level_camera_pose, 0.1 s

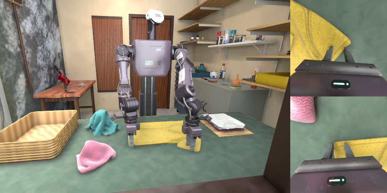R -70 439 681, 0 100 0, -13 0 99, 35. L 229 439 652, 0 100 -1, 14 -1 -99, 36. Base. Camera 453, 0 27 96, 100 0 0
R483610420500600500487500599035 L557610413500600499514499401036 B500500500

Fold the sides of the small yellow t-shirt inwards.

R483611420500600500487500599035 L557611413500600500514500401036
